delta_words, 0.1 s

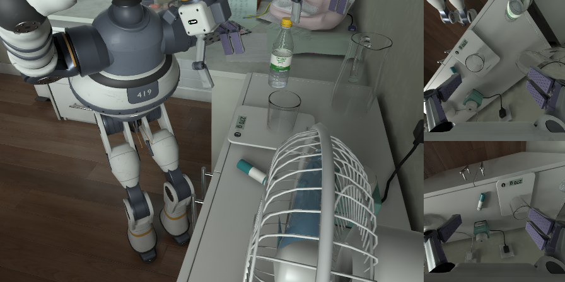R 24 316 595, 32 95 -4, 42 -11 90, 120. L 240 261 742, 0 100 0, 86 0 52, 120. Camera 1348, 0 65 76, 100 0 0

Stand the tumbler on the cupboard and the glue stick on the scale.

R right 30 down 20 away 15 tipnear 1 ccw 9 tipright 5 L right 0
